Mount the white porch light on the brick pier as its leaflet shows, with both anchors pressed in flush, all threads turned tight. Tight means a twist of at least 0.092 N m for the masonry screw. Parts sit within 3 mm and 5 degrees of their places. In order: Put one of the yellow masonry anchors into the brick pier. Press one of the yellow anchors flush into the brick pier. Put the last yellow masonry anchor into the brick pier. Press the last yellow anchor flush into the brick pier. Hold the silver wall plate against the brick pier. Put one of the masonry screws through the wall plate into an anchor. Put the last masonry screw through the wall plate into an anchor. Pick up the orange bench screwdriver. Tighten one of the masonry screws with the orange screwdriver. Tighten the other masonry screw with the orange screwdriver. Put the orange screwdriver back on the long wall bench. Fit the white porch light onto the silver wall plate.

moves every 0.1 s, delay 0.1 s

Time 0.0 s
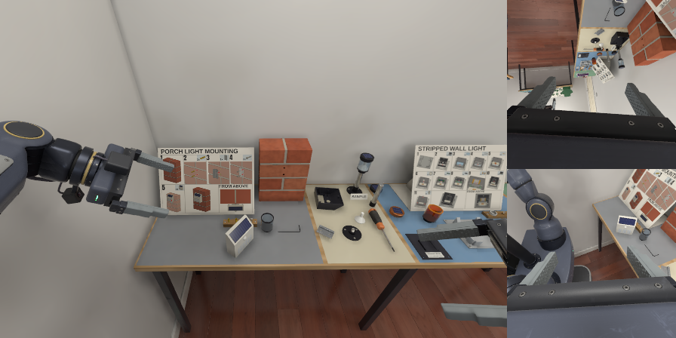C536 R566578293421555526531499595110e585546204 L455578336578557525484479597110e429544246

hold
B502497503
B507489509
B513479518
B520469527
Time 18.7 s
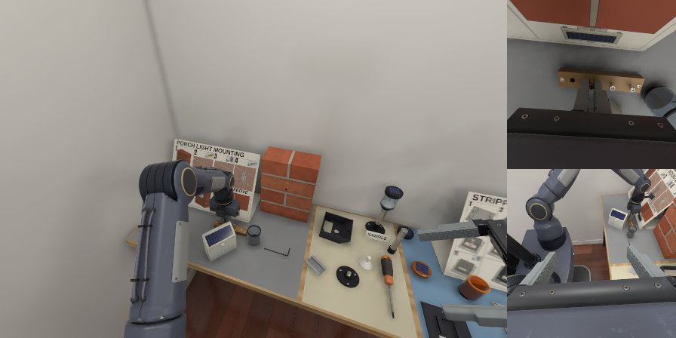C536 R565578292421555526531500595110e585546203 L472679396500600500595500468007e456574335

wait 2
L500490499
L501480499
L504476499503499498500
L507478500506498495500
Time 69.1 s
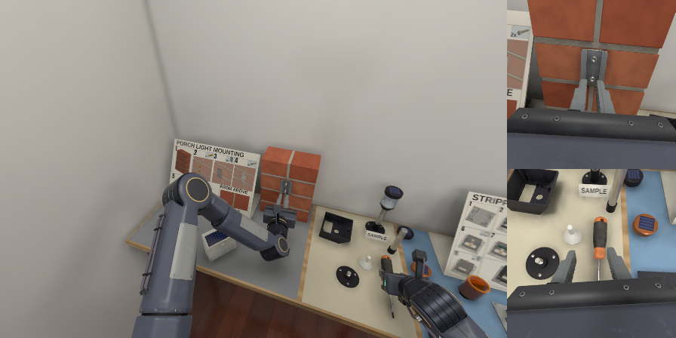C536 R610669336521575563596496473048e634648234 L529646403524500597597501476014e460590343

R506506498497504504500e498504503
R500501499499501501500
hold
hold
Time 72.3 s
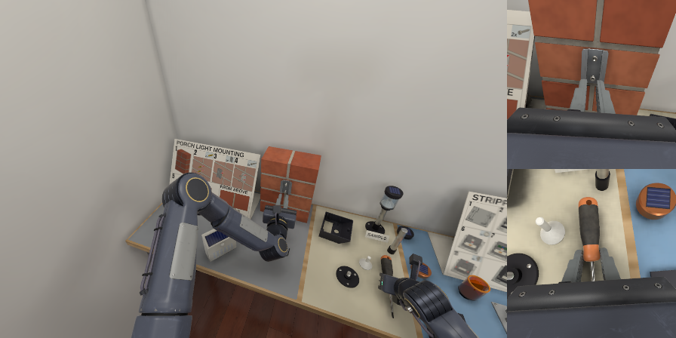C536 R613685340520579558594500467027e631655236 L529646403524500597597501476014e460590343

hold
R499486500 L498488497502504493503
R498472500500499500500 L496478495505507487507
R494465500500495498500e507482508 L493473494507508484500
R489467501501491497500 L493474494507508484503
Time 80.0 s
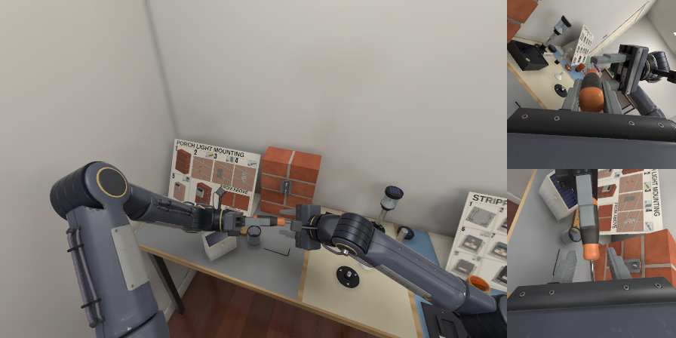C536 R521630357448558562504429570048e618621288 L512630358600500496497430429029e427567321

R513485484
R522479476e517493479 Le501501501
R528478474e519495474
R534481475e521499468 L502500500499496499500e496503500
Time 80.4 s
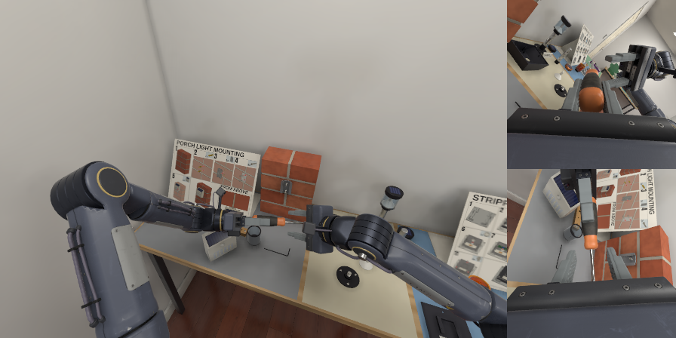C536 R530622349448558562505429570048e624618279 L512630358600500496497430429029e427567321

R542484475e523503461 L503503501496490498500
R546487477e522509459 L503505501495485497500
R548490480e518513460 L503506501495483496500
R548495485e514517463 L503507502495483496500
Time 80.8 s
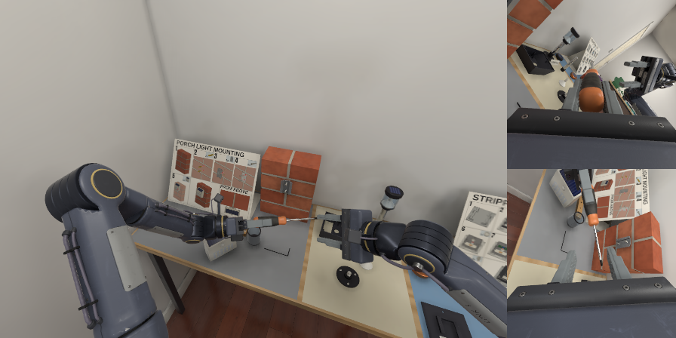C536 R549616340448558562505429570048e633621262 L514632359599496516507425434029e424569321

R547502491e510519467 L503507502495483497500
R534504495e505516479 L502507502495484497500
R517502498e503508489 L502507502495484496500
Re500501499 L502507502495484496500
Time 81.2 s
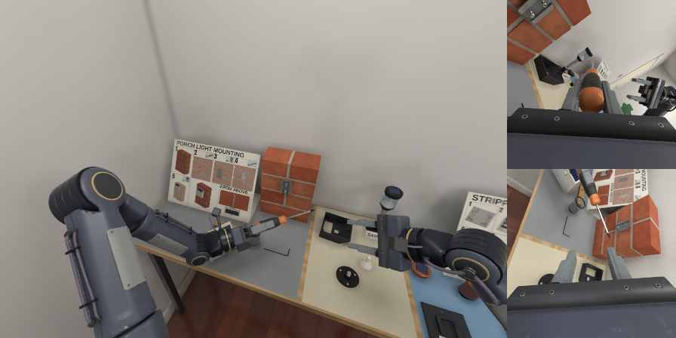C536 R563617337447558562504429570048e636627252 L515635360591493540519420444029e422573324

L501507501495483496500
L501506501495483496500
L501507502495484497500
L501507502495484497500
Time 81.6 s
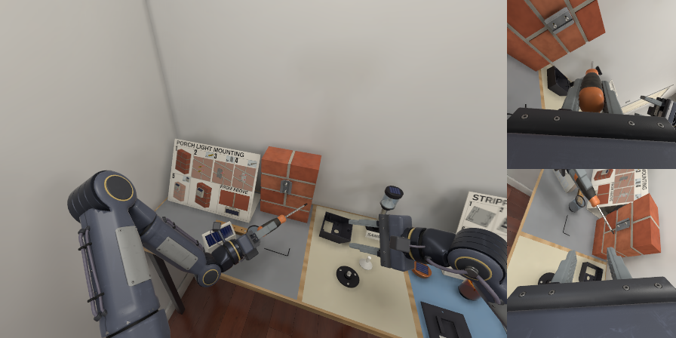C536 R563617338448558562504429570048e636627253 L515639361578493562527414456029e425579330

L501507502495483496500
L501507503495483496500
L501507503495484496500
L500507503496484497500
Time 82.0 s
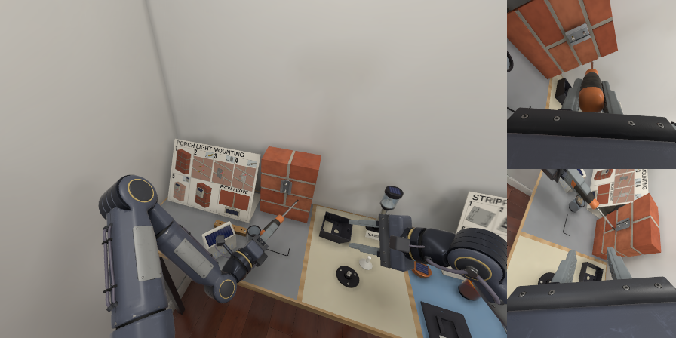C536 R563617338448558562504429570048e636627252 L516642363559495580532410471029e432589338

L500506503496484497500
L501506504495484496500
L501506504495483496500
L500505502497487497500
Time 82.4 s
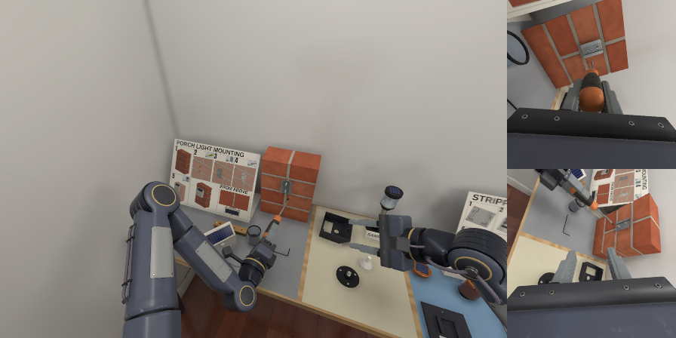C536 R563617338448558562504429570048e636627252 L516646365537499593533407486029e442600345

hold
hold
L499499500500500500500
hold
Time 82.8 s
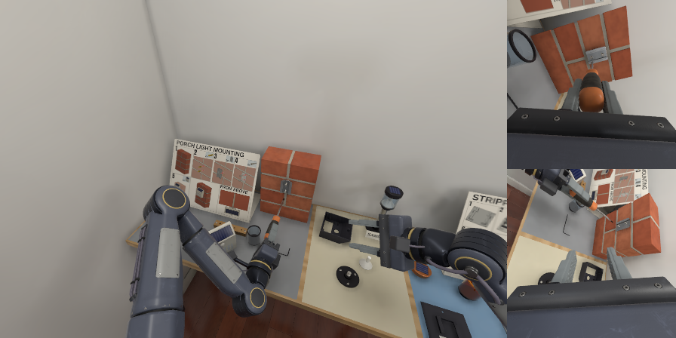C536 R563617338448558562504429570048e636627252 L516646365532500595532406489029e444602346

hold
hold
hold
R498499499 L499499499
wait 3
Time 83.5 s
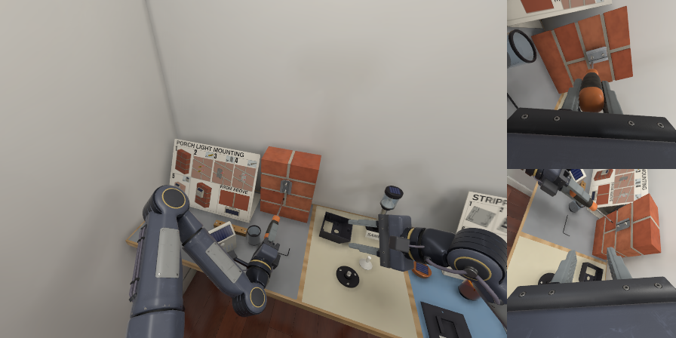C536 R563617338448558562504429570048e636627253 L516646365532500595532406489029e444602346

L499499499493500480500
L499499499486500460500
L499499499484500452500
L500499499484500452500
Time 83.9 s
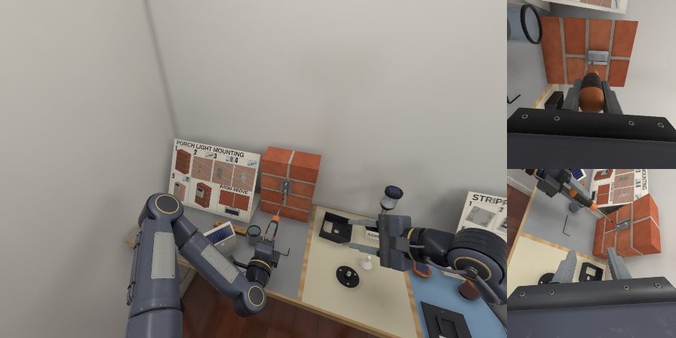C536 R563617338448558562504429570048e636627253 L516646365532501595486401506029e436614345

L500499499484500452500
L499499499484500453500
L499499499485500453500
L500499499485500453500
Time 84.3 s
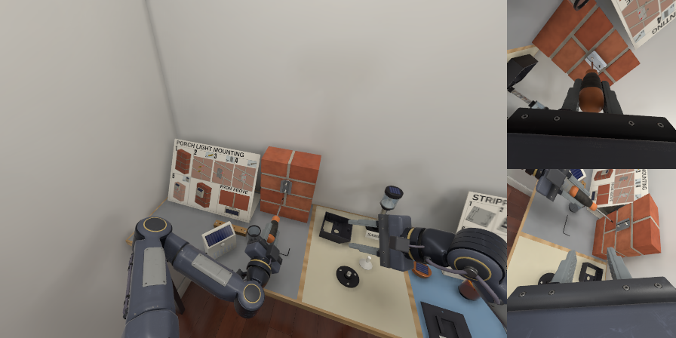C536 R563617338448558562504429570048e636627253 L516646365533501595425439526029e427634341

L500499499484500452500
L499499499484500453500
L499499499484500453500
L500499499485500453500e498536480
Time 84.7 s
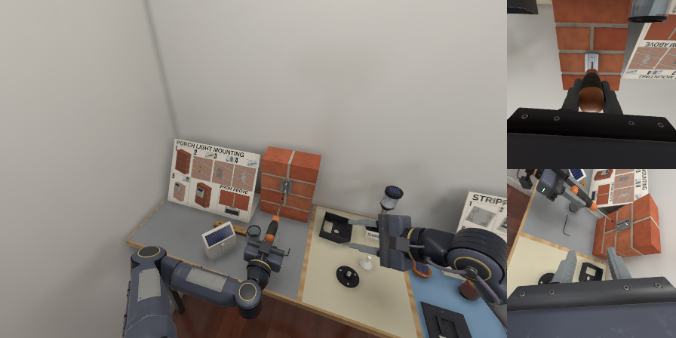C536 R563617338448558562504429570048e636627253 L516646365533501594406512533029e423657331

L500499499485500453500e500517489
L499499499485500457500e499505497
L499499499490500473500e500500500
hold
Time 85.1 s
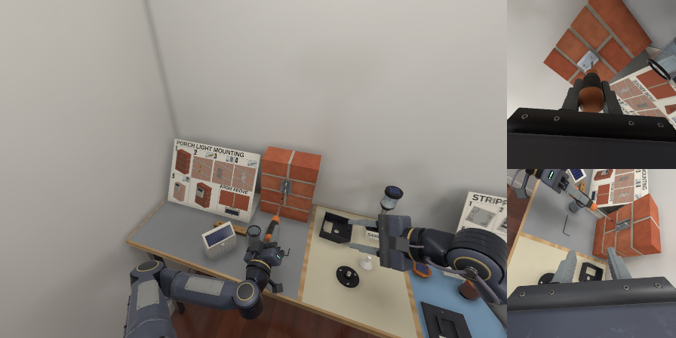C536 R563617338448558562504429570048e636627253 L516646365533501594430567524029e422661328

hold
hold
L503499506
L506499512501500500500
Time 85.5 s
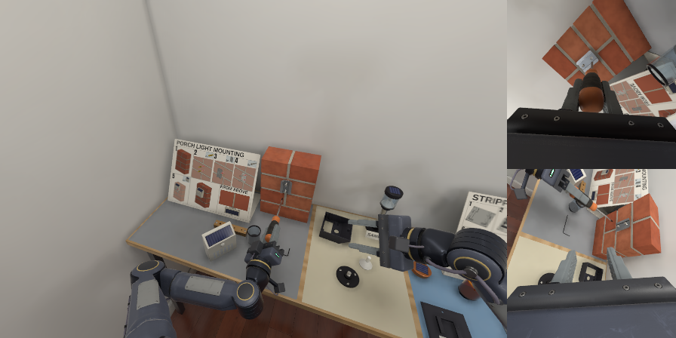C536 R563617338448558562504429570048e636627253 L517646366533501594431568524029e423661329

L507499514
L505499512
L504499509
L502499506
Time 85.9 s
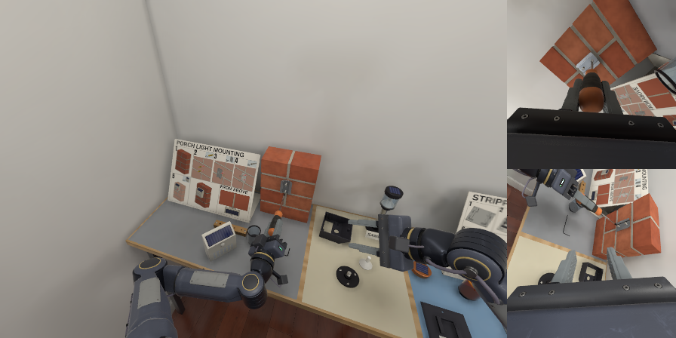C536 R563617338448558562504429570048e636627253 L519646372533500594431568524029e424660330

L501499505
L501499504
L501499503
hold
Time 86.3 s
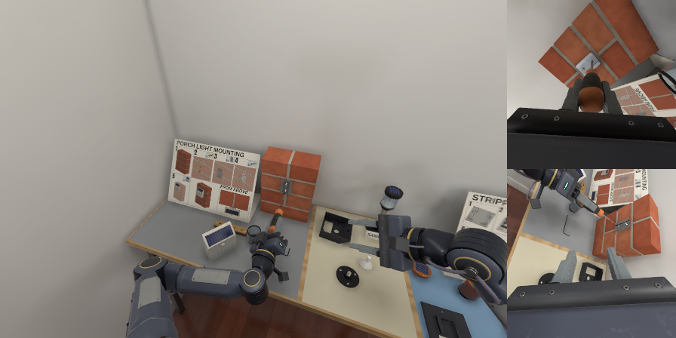C536 R563617338448558562504429570048e636627253 L520646373533500594431568524029e425660331

hold
L500499503502500505500
L500499503504500511500
L499499503506500515500
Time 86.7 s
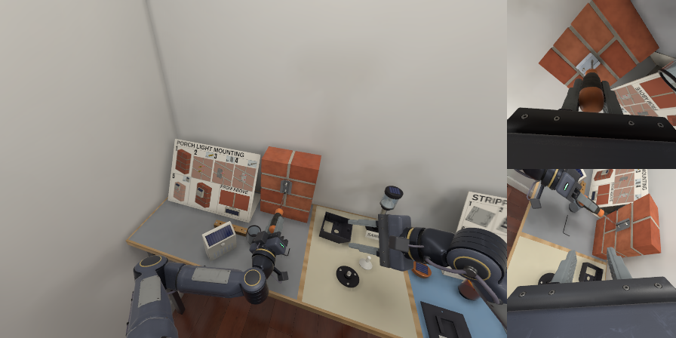C536 R563617338448558562504429570048e636627253 L520646374533501594426562525029e425657332

L498499503508500519500
L498499503512500532500e499460517
L499499503517500546500
L500498503519500552500
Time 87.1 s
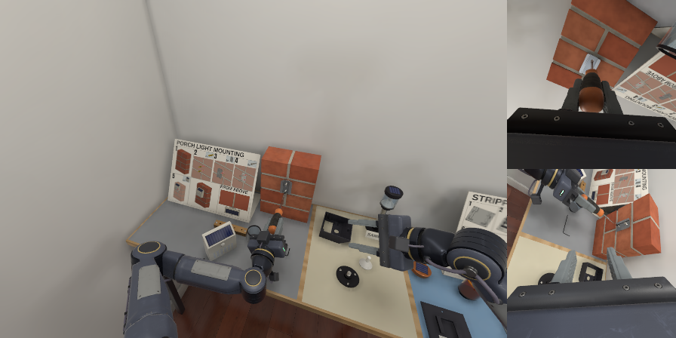C536 R563617338448558562504429570048e636627253 L519646374533501594407517533029e425641339

L500498503520500553500
L500498502520500553500
L500498502519500552500
L500498502520501553500
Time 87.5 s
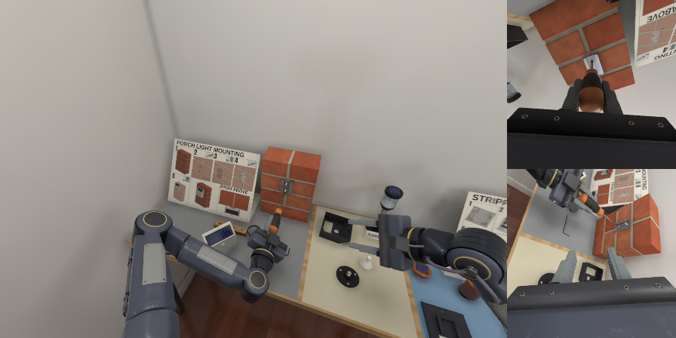C536 R563617338448558562504429570048e636627253 L519646374532501595426438526029e432618344

L500499502520501553500
L501498502519501553500
L501498502518501552500
L501499502519501553500
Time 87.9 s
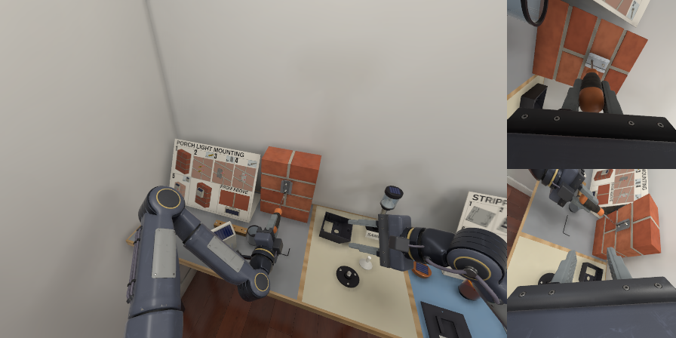C536 R563617338448558562504429570048e636627253 L519646374532501595495400503029e444598345

L501499502519501552500
L501499502518501553500
L501499502518501554500
L501500502518501552500
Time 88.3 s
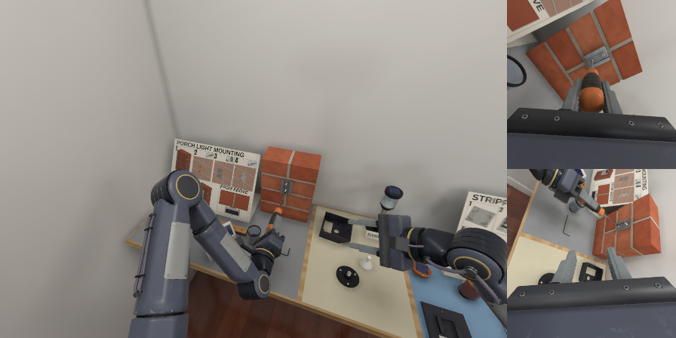C536 R563617338448558562504429570048e636627253 L519646374532500595566428478029e459584341

L501500502518501554500
L501499502518500553500
L500499502518500552500
L500500502518501553500e529484484
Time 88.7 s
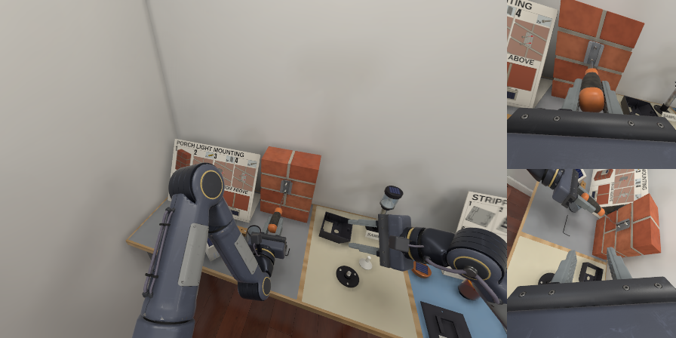C536 R563617338448558562504429570048e636627253 L519646374532500595595503468029e473575335

L500500502518501554500
R499500500 L500500502518500554500
L500499502517500549500
L500499502511500532500
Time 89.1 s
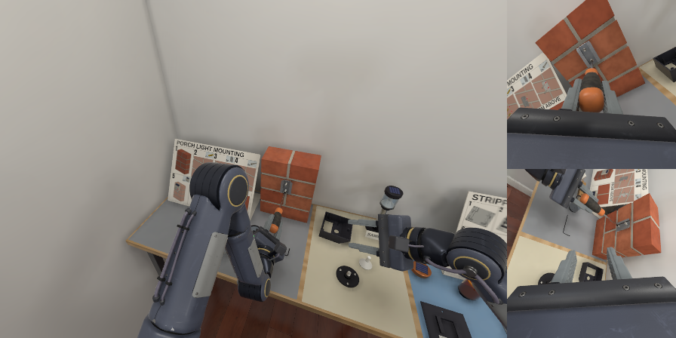C536 R563618338448558562504429570048e636627253 L519646374532500595562576479029e486570327

hold
hold
hold
R499499499 L500500497498501495500
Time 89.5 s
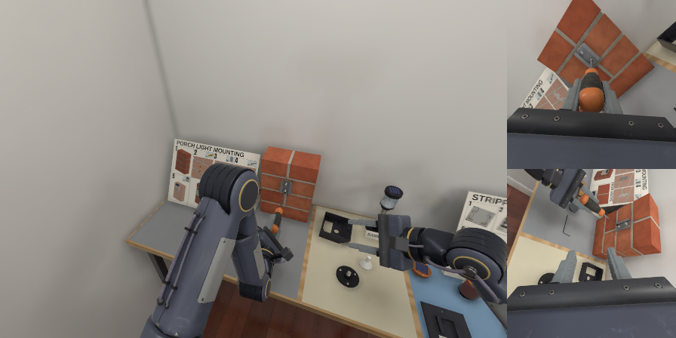C536 R563618338448558562504429570048e636627253 L519646374532500595554582482029e488569326

L500500493495500487500
L500500493490501471500
L498499496485501456500e470510519
L498500499482500448500
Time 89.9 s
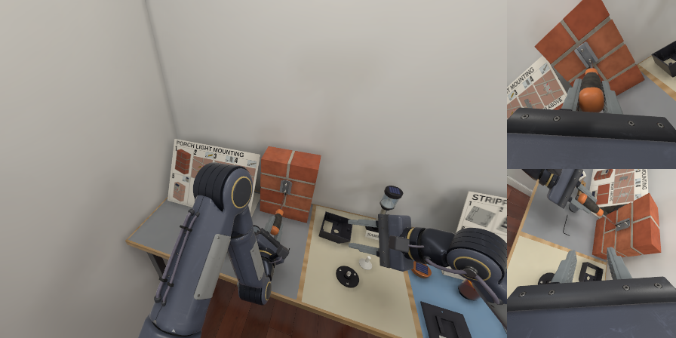C536 R563617338448558562504429570048e636627253 L519646372532501595582550472029e481571330

L499499500482500447500
L499499499483500448500
L499499499482500447500
L499499499482500448500
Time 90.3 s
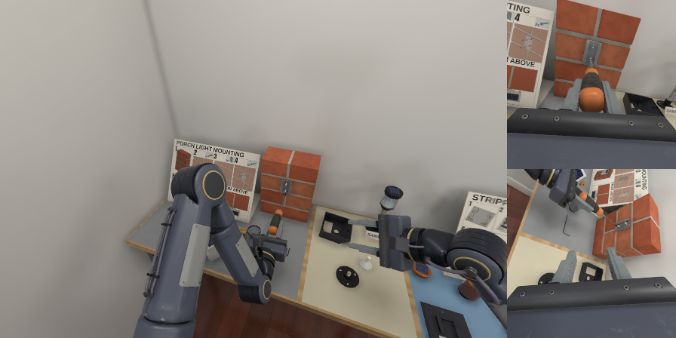C536 R563618338448558562504429570048e636627253 L519646372532501595590468470029e467578338

L499499499483500448500e466525515
L499500499483500447500
L499500500483501448500
L500499499483501448500
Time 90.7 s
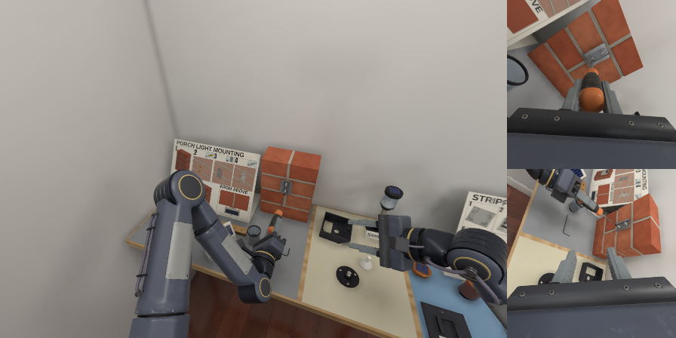C536 R563618338448558562504429570048e636627253 L519646372533501595538408488029e453590343

L500499499482500448500
L499499499482500447500
L499499499483500447500
L499499499483500447500
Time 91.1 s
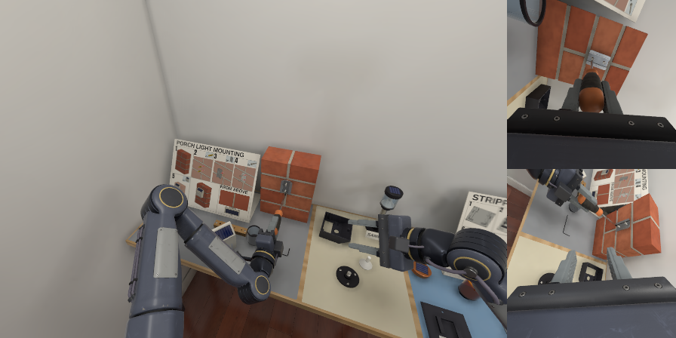C536 R563618338448558562504429570048e636627253 L520646372533500594461409514029e440606345

L500499500482500448500
L500499499483501449500
L499499499483500449500
L499499499482500448500
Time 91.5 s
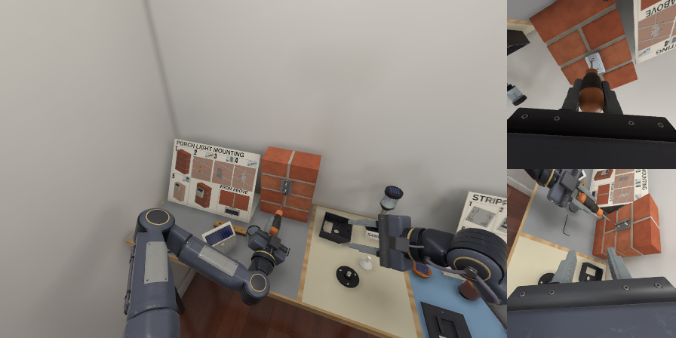C536 R563618338448558562504429570048e636627253 L519646372533500594410470531029e429628343

L500499499483500449500
L500499499483500448500
L499499499483500450500
L499499500488500462500
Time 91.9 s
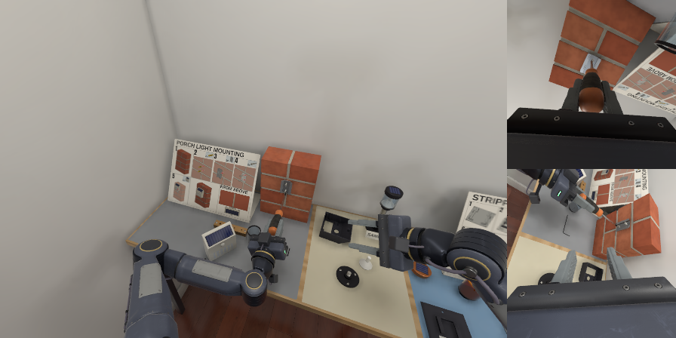C536 R563618338448558562504429570048e636627253 L519646372533500594418549528029e424653334

L500499500493500476500
L501499500496500489500
L500499499499500497500
hold
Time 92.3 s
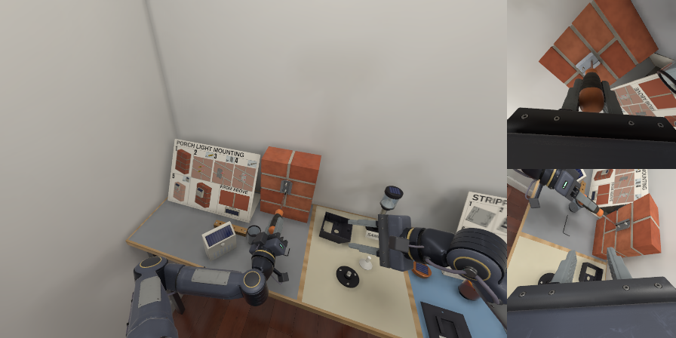C536 R563618338448558562504429570048e636627253 L520646372533500595431568524029e425660331

L499500499
L499500500500500500500
L498499500
L498498501
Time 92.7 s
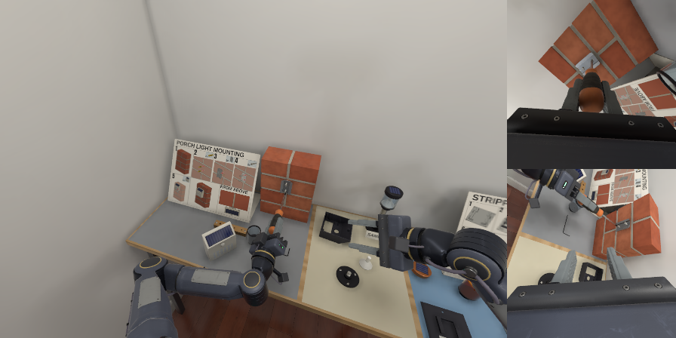C536 R563618338448558562504429570048e636627253 L519646373533500595431568524029e424660330

L499498503
L501499505500500501500
L501499504502500505500
L500500502503500510500
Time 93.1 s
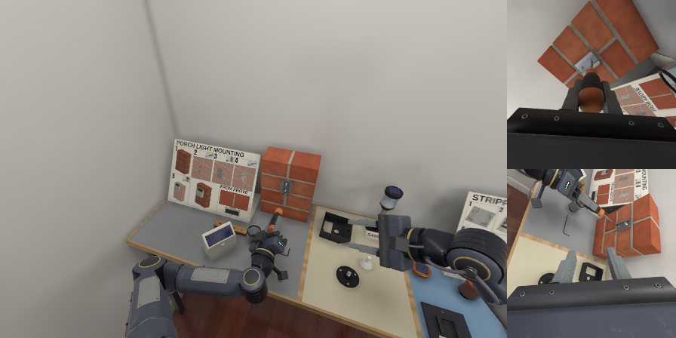C536 R563617338448558562504429570048e636627253 L519646374533500595429566524029e424658331

L500500502505500514500
L500500502507500520500
L500500502511500533500
L500500502516500546500e505446522
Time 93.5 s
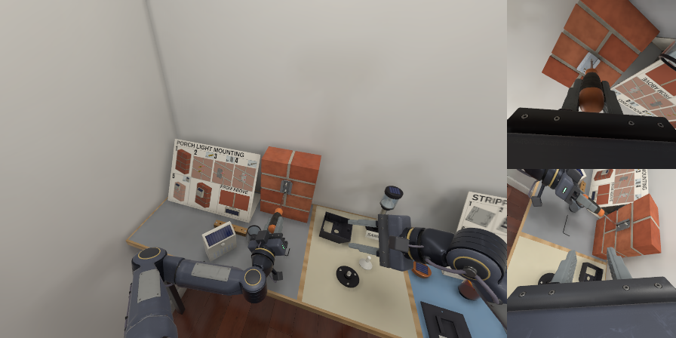C536 R563618338448558562504429570048e636627253 L519646374533500595412535531029e424648336

L500500502518500551500
L500500502518500552500
L500500502518500552500
L500500502518500554500
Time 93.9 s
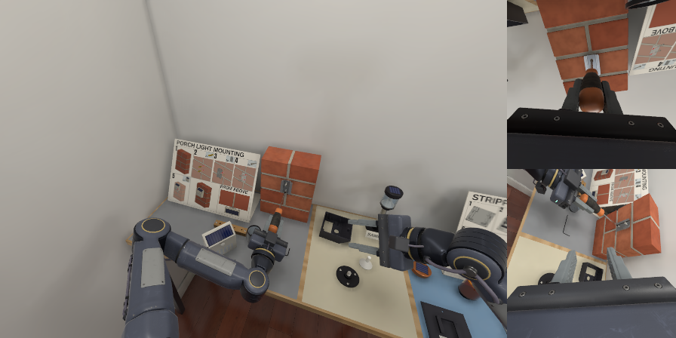C536 R563617338448558562504429570048e636627253 L520646374533500595415456529029e430624344

L500499502518500554500
L500499502518500553500
L500499502518500552500
L500499502518501553500
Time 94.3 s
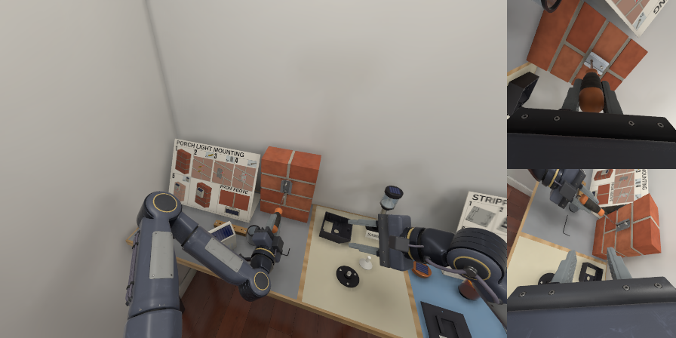C536 R563617338448558562504429570048e636627253 L520646374532500595474404509029e441603345

L500499502519501554500
L500500502519500554500
L500499502518500552500
L500499502518501553500
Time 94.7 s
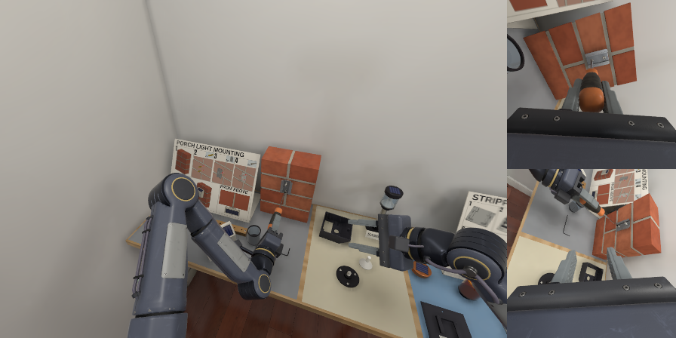C536 R563617338448558562504429570048e636627253 L519646374532500595550415483029e455587342

L500499502518501554500
L501499502518500553500
L501500502518500552500
L500500502518501552500
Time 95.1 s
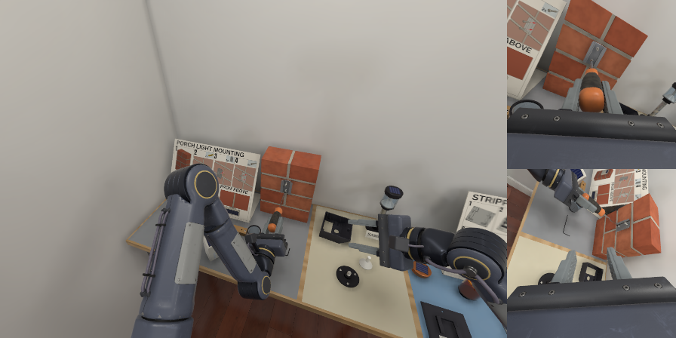C536 R563617338448558562504429570048e636627253 L519646374532500595593482468029e470577337

L500499502518501554500e529483483
L500499502518500554500
L500500502518500552500
L500500502517500550500
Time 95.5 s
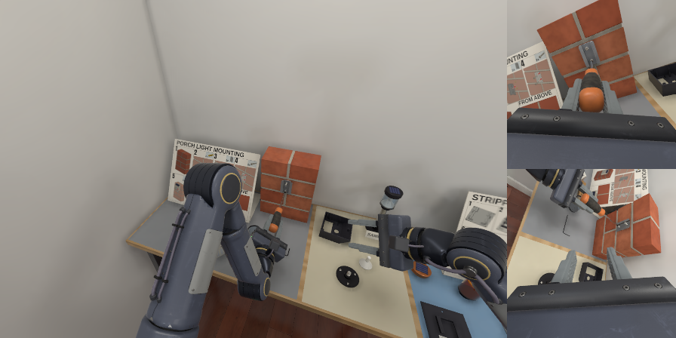C536 R563617338448558562504429570048e636627253 L519646375533499594574562475029e483571329

L500499502510500531500
L500499502504500512500
hold
hold
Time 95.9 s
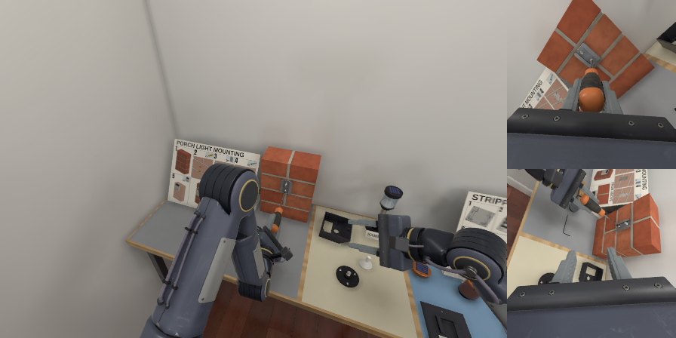C536 R563617338448558562504429570048e636627253 L519646375533499595555582482029e488569326

L499499498498500495500
L497499494495500487500
L497499493489501471500
L498499496485501456500
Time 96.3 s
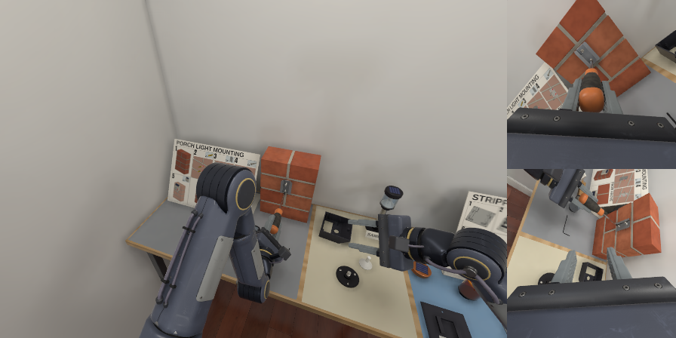C536 R563617338448558562504429570048e636627253 L519646373533501594572565475029e484570328

L499499499483500449500e467513520
L499499500482500448500
L499499500482500448500
L499499499482500447500
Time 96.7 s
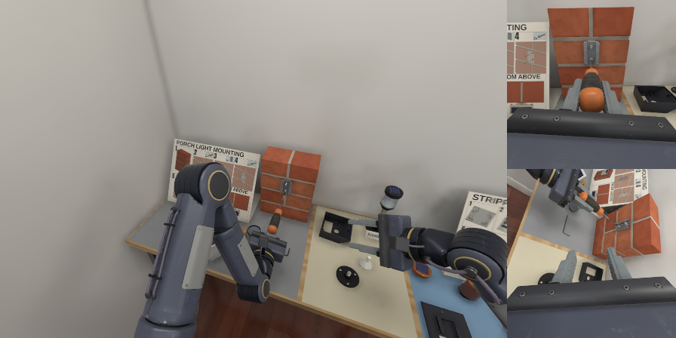C536 R563617338448558562504429570048e636627253 L519646373533501595594488468029e470576336

L499499499483500448500
L499499499483500449500
L499499499483500448500e466527514
L500499499483500448500
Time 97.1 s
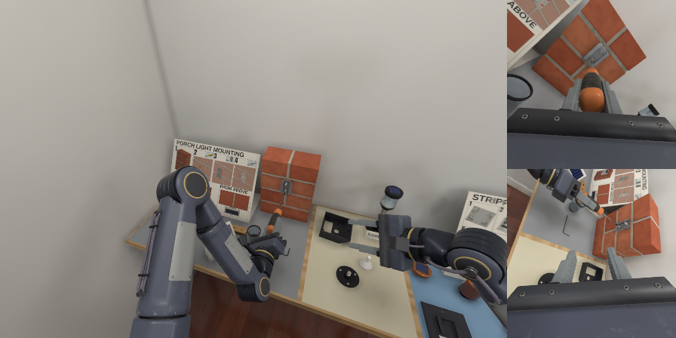C536 R563617338448558562504429570048e636627253 L519646372532501595555419482029e456586342

L499499500483500448500
L499499499482501448500
L499500499483501448500
L500500499483500447500
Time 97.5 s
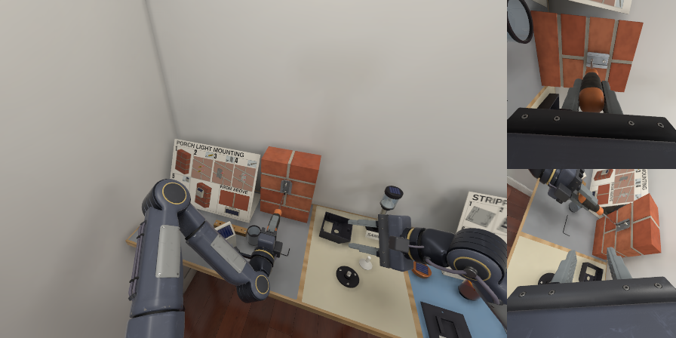C536 R563618338448558562504429570048e636627253 L519646372533500595480402508029e442601345

L500499499482500448500
L499499499482500448500
L499499499483500449500
L500499499483500448500
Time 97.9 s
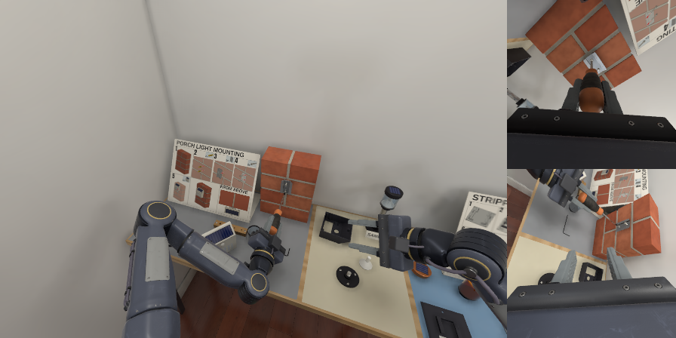C536 R563618338448558562504429570048e636627253 L519646372533501595418450529029e431621344

L500499499482500447500
L499499499482500447500
L499499499483500448500
L500499499484500450500
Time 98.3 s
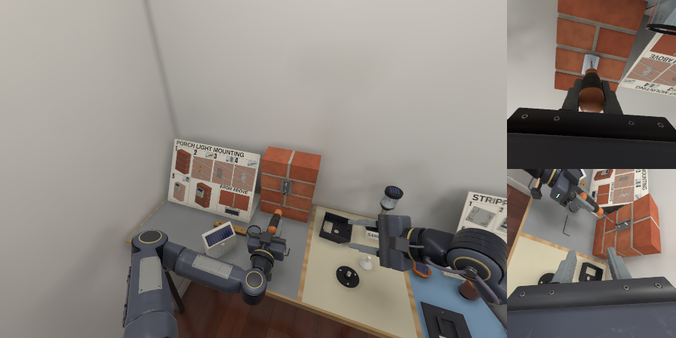C536 R563618338448558562504429570048e636627253 L519646373533501595410531531029e424645337

L500499500487500462500
L500499501492500476500
L500499500497500489500
hold
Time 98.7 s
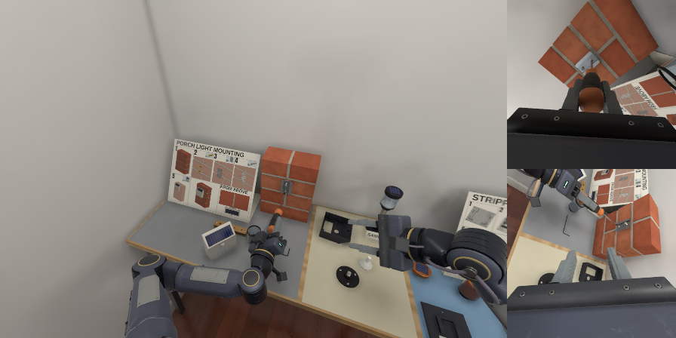C536 R563618338448558562504429570048e636627253 L519646373533500595431568524029e424659331

hold
L501500499
hold
L501499502
L502499505
